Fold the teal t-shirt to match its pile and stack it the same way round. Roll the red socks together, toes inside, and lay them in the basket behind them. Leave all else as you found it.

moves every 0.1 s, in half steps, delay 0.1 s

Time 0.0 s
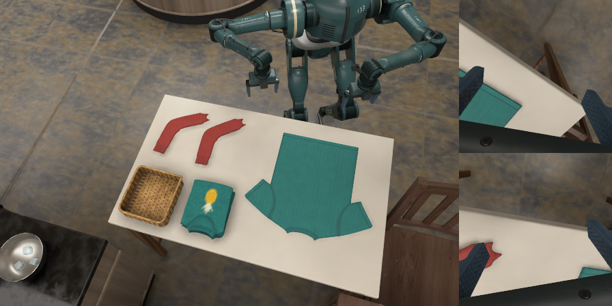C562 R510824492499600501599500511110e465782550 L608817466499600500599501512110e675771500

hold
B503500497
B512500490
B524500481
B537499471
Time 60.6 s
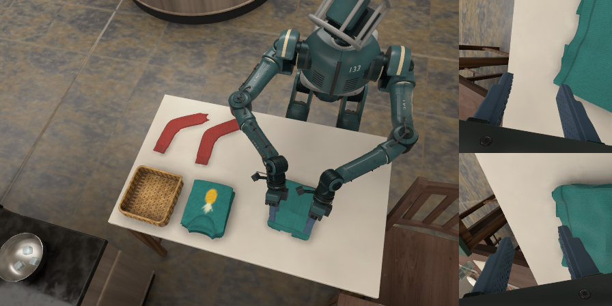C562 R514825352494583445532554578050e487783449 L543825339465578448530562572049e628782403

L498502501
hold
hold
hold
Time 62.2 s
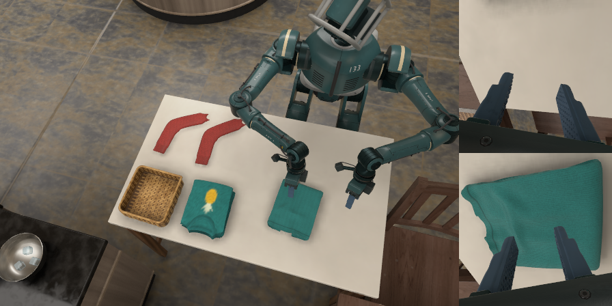C562 R535831377496596473538526589042e488782449 L589816360490594469567530568049e664770406

R522520517511500501500 L558496554517524489500
R523520514510500499500 L555496552518524490500
R521520515510502499500 L555496552518524490500
R522518517508500500500 L555496552518524490500
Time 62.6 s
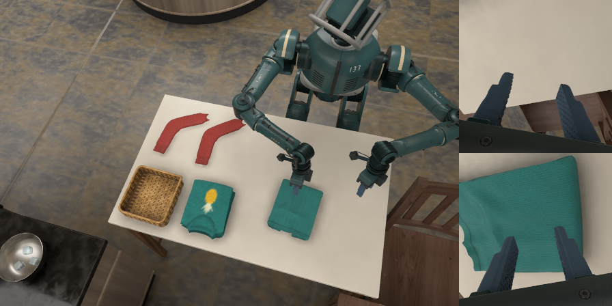C562 R540835380496598480538520590042e491783447 L600816372492598482580517558049e674770409

R521518515509500502500 L555496552517524489500e540492522
R521520515509500502500 L556496554517522489500
R521520515510502499500 L558494554518522490500
R519516515508502500500 L552494549518522490500
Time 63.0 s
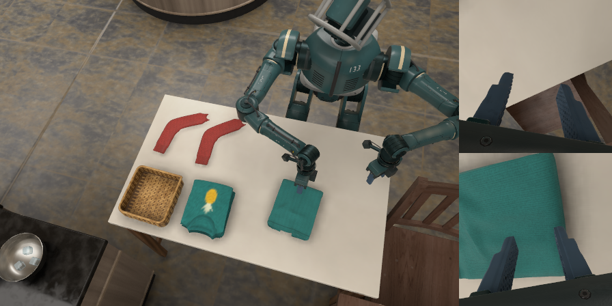C562 R544839383495599486538515591042e494785445 L611815381497600493588506547049e681769413

R513510509506500500500 L532496530513514494500
L512500511
hold
R500500500
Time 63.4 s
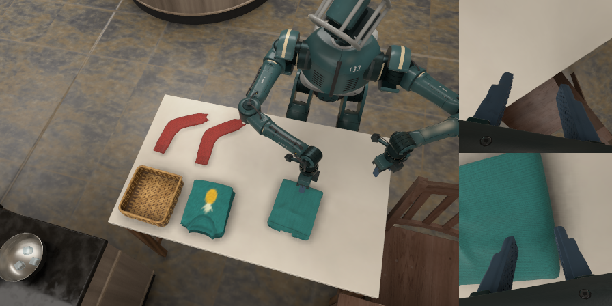C562 R546841385495599489538511592042e496786444 L617814387500600500592500539049e685770416

R500502500
R500516500498500501500
R500530500
R501534502
R500530500498500501500
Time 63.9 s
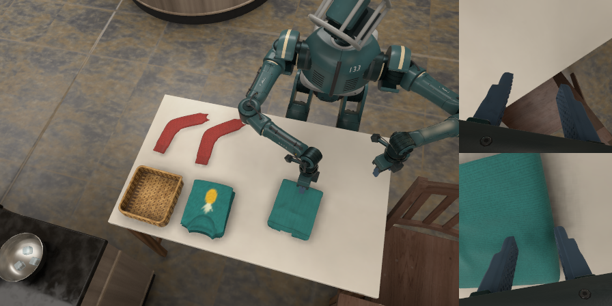C562 R546844385495599489538512592042e496788444 L617814387500600500592500539049e685770416

R500526500
R500522500e500502500
R500518500
R500514500
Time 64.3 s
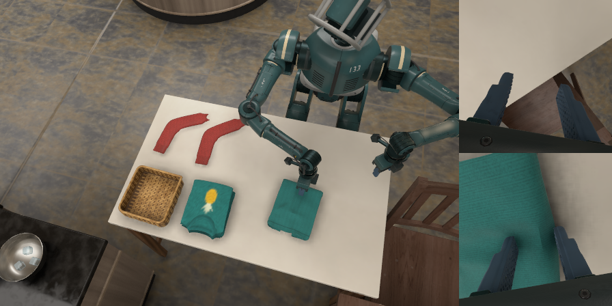C562 R546850385495599488538513591042e496790444 L617814387500600500592500539049e685770416

R501510502
R500508500
R500506500
R500506500500500500500
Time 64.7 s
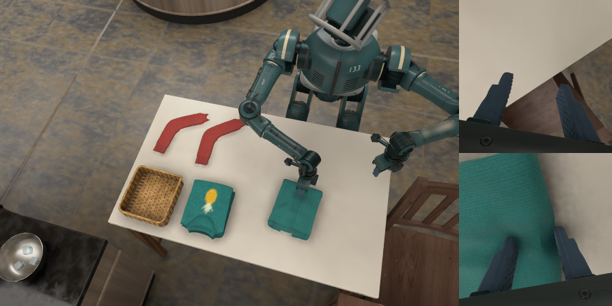C562 R546851385495599487538514591042e496791444 L617814387500600500592500539049e685770416

hold
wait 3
R499504498500500500490
R496504495498500501490
R495504491498500501490
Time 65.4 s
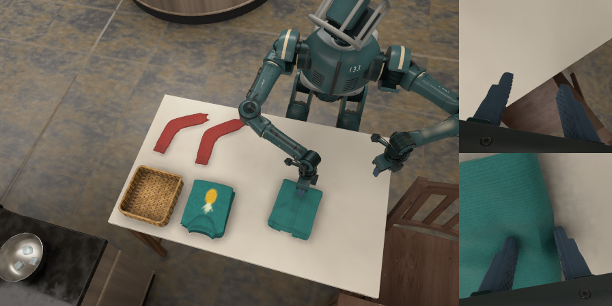C562 R546851385495599487538514591037e496791444 L617814387500600500592500539049e685770416

R495504491499500502490
R498504492499500502490
R496504493498500501490
R497504497500500500491
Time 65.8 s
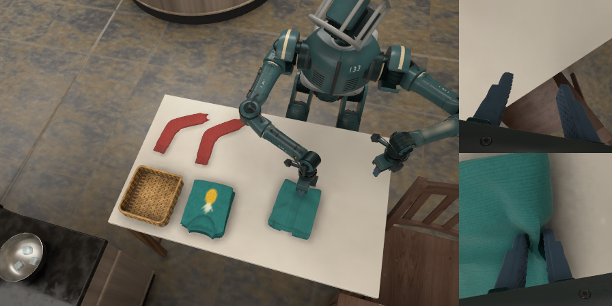C562 R545851382494599484538517591015e496790444 L617814387500600500592500539049e685770416

R498506499500500500493
R500506500501500502494
hold
hold
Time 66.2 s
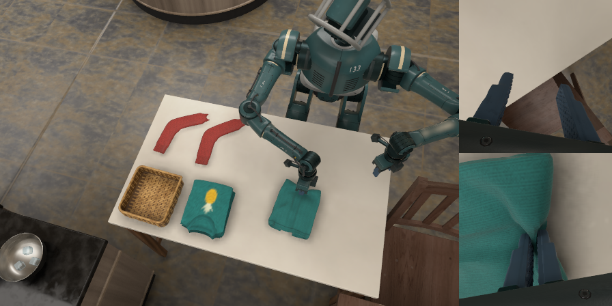C562 R545851382494598484538518591007e496790444 L617814387500600500592500539049e685770416

hold
hold
R498496499
R497484497502500499500
R497472497
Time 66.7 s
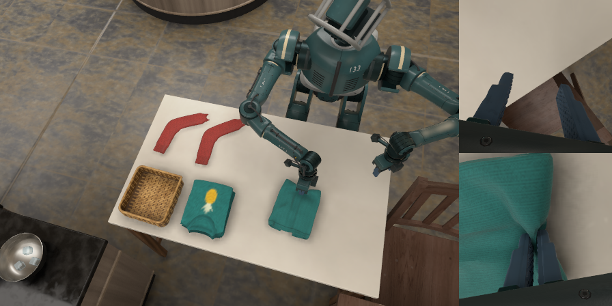C562 R545850382493598484538517591007e496790444 L617814387500600500592500539049e685770416

R497464497504500499500
R496456495506500498500
R497450490
R497446488504500499500
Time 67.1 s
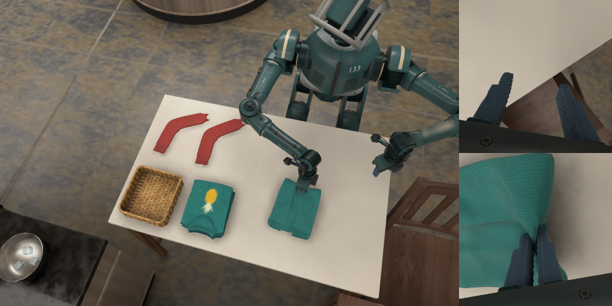C562 R544840381494599487539514591007e497786443 L617814387500600500592500539049e685770416

R497444488506500498500
R496442487
R494442485504500499500
R494440485504500499500
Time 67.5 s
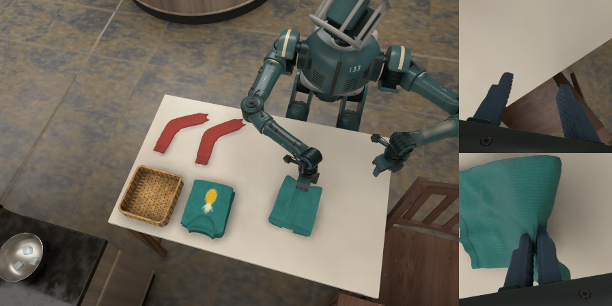C562 R543828378496599490539511592007e499780442 L617814387500600500592500539049e685770416

R494442485505498496500e515464495
R494442485
R494442487500500500500
R497446488
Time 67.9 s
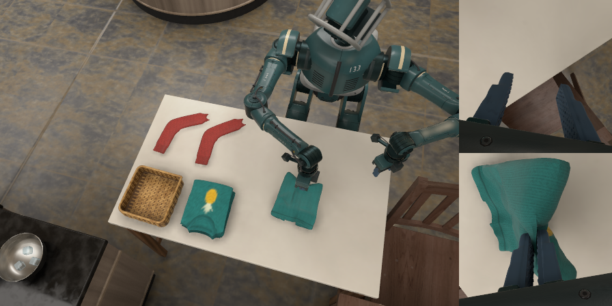C562 R542816375497600492538508592007e503773441 L617814387500600500592500539049e685770416

R495448491
R498450492
R499452496
R499454498
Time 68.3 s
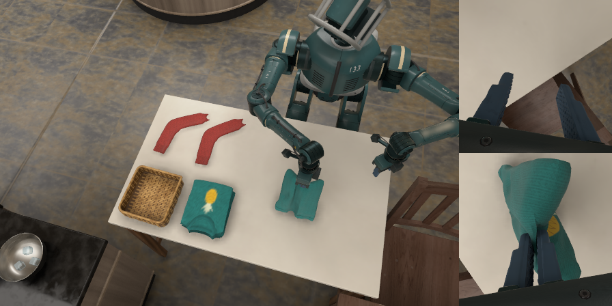C562 R541807373497600492539508592007e505769441 L617814387500600500592500539049e685770416

R501458502
R501460504502500499500
R502462506504500499500
R502466506
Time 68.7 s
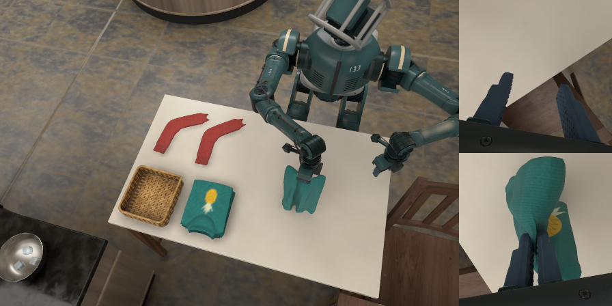C562 R541798374497600493539507592007e508764441 L617814387500600500592500539049e685770416

R504470507
R505476509
R503480510
R502490506
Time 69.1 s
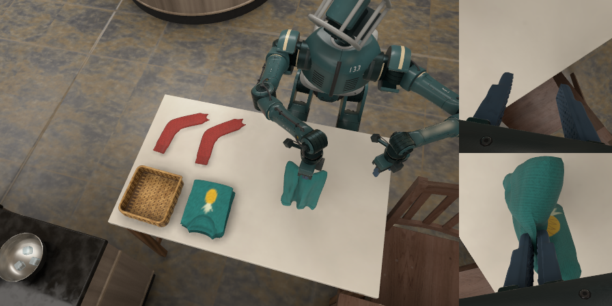C562 R542792375498600494539507592007e509761441 L617814387500600500592500539049e685770416

hold
R500500500
hold
hold
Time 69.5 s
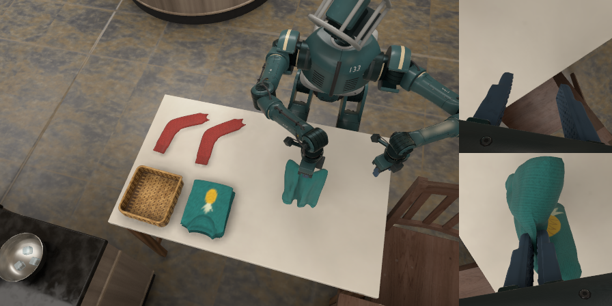C562 R542791376498600494539507592007e509761441 L617814387500600500592500539049e685770416

hold
hold
hold
hold
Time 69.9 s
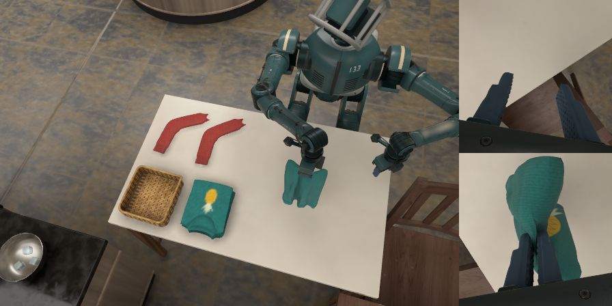C562 R542791376498600494539507592007e509761441 L617814387500600500592500539049e685770416

hold
hold
hold
hold
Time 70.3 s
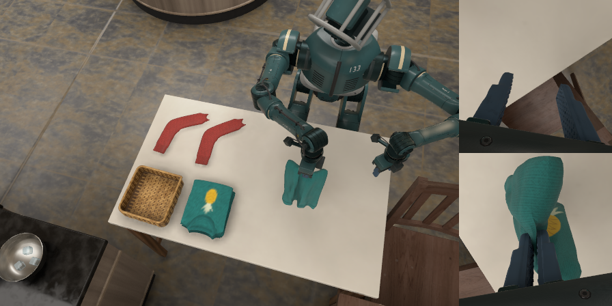C562 R542791376498600494539507592007e509761441 L617814387500600500592500539049e685770416

hold
hold
hold
hold
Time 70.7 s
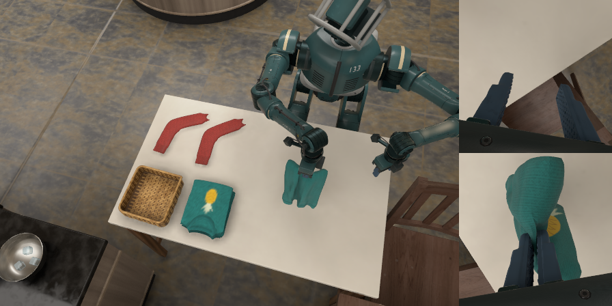C562 R542791376498600494539507592007e509761441 L617814387500600500592500539049e685770416

hold
hold
hold
hold
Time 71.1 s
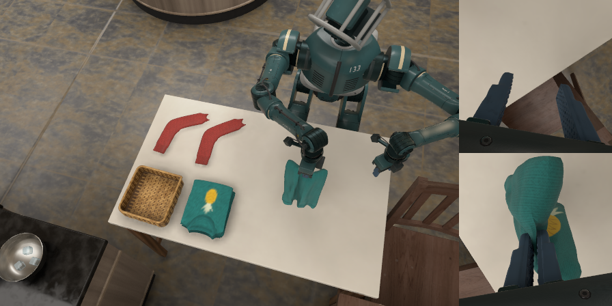C562 R542791376498600494539507592007e509761441 L617814387500600500592500539049e685770416

hold
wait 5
R496500501500504500500
R490500503499510498500
R488500503499512498500e487494506
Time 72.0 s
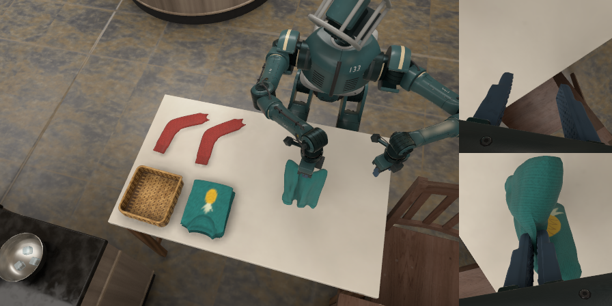C562 R542791376498600494541507591007e509761441 L617814387500600500592500539049e685770416

R487498504499514498500
R487498504499514498500
R485498505499516498500
R485498505500516500500
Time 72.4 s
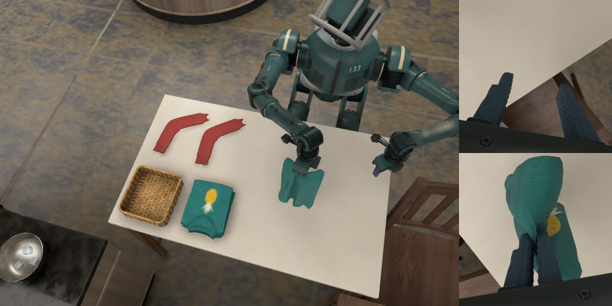C562 R539791377498600493550507587007e506760443 L617814387500600500592500539049e685770416

R483498505500518500500
R481498506499518498500
R481500506501520498500
R479500506501522498500
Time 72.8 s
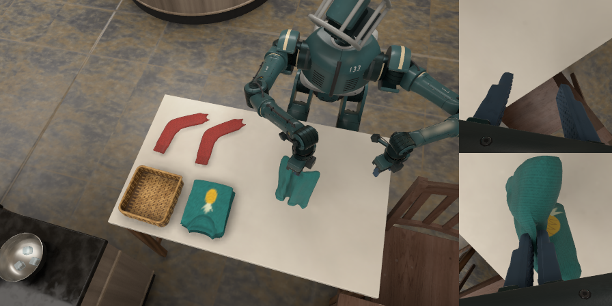C562 R535790378498600493561506579006e503760444 L617814387500600500592500539049e685770416

R479500506499522498500
R477498507499522498500
R477498507499524498500
R477498507499524498500e483488511
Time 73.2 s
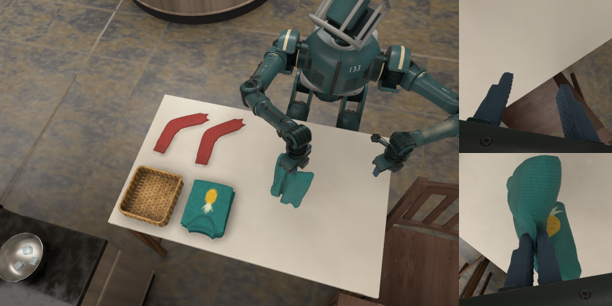C562 R530790379499600494573506568006e499761445 L617814387500600500592500539049e685770416

R475500507500526500500e482482516
R475498507499528498500e483484513
R473500508501528498500
R473498506499528498500
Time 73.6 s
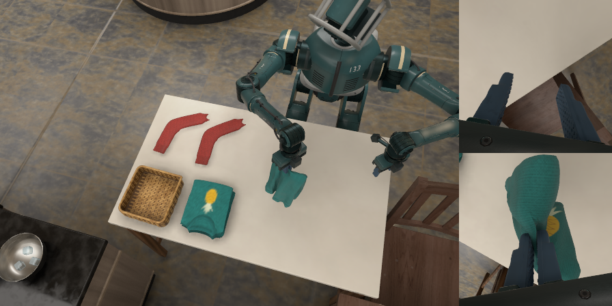C562 R525790381498600494585505553006e495759448 L617814387500600500592500539049e685770416

R470498505499528498500
R470498503499528498500
R468500503499530498500
R470500503498532499500
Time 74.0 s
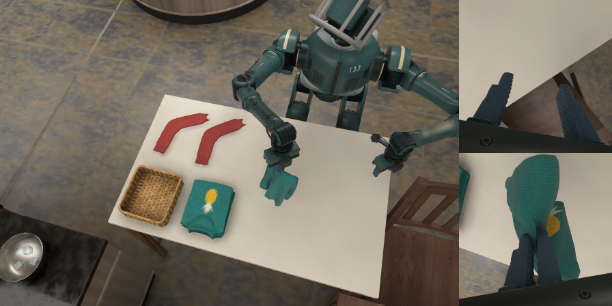C562 R519790382498600494594504534006e492759450 L617814387500600500592500539049e685770416

R469498501498532499500
R466498500498532499500
R465498500497532497500
R465500500495532497500
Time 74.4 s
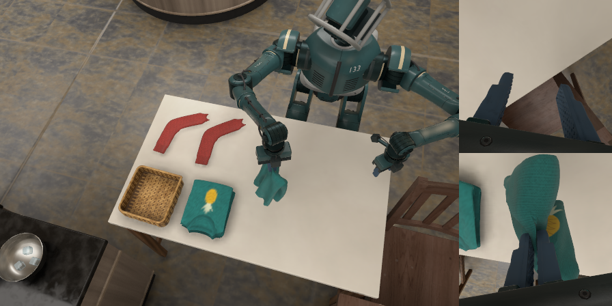C562 R511790382498600492600503508006e488759453 L617814387500600500592500539049e685770416

R465500500495534497500
R465500500495534497500
R464498498495534497500
R464498498493534498500e484496515
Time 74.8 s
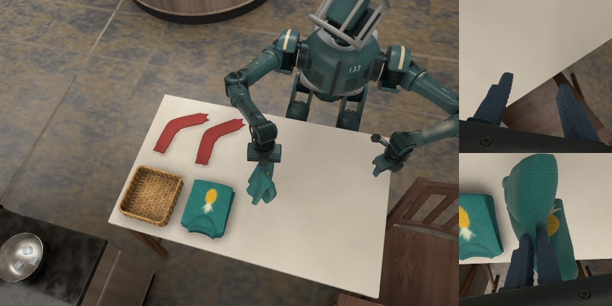C562 R504790382497599489599501486006e485760455 L617814387500600500592500539049e685770416

R464498498493534498500e484496515
R464498498493534498500e486498515
R464500498493534496500
R462498497493534496500
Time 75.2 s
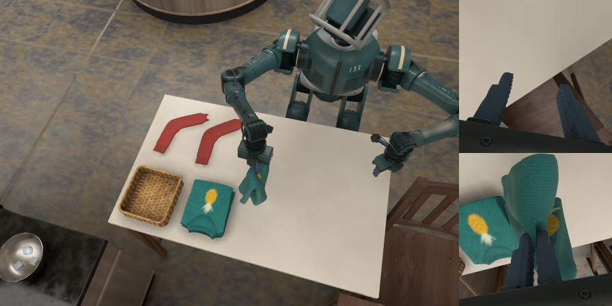C562 R497790382496599485592498462006e482760458 L617814387500600500592500539049e685770416

R462498497493534496500
R463498496493534496500
R463500496493534496500
R461500495490534495490
